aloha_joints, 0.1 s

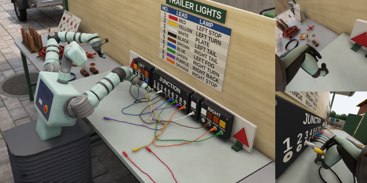R joints 131 13 -126 60 -134 118 -52, 690 -83 858, 57 -28 -78, -10 -96 27, 2, tips 15 27 90, 16 46 91, 6 38 52. L joints 151 90 -112 115 -126 110 -77, 547 313 992, 33 -30 -90, -17 -95 26, 10, tips 14 -23 91, 15 -56 91, 5 -36 62. Torso joints 99. Base. Camera -385 -1573 1918, 47 73 -50, 84 -54 0
[2.633, 1.579, -1.955, 2.013, -2.193, 1.915, -1.341, 0.13, 0.014, -0.023, 0.091, 0.015, -0.056, 0.091, 0.005, -0.036, 0.062, 2.287, 0.231, -2.193, 1.040, -2.332, 2.058, -0.901, 0.03, 0.015, 0.027, 0.090, 0.016, 0.046, 0.091, 0.006, 0.038, 0.052, 0.099, 0.000, 0.000, 0.000]

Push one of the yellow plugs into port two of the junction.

[2.633, 1.580, -1.955, 2.013, -2.193, 1.915, -1.341, 0.13, 0.015, -0.023, 0.090, 0.014, -0.055, 0.091, 0.005, -0.036, 0.062, 2.251, 0.251, -2.178, 1.043, -2.371, 1.952, -0.884, 0.00, 0.018, 0.044, 0.081, 0.020, 0.030, 0.080, 0.006, 0.038, 0.052, 0.099, 0.000, 0.000, 0.000]
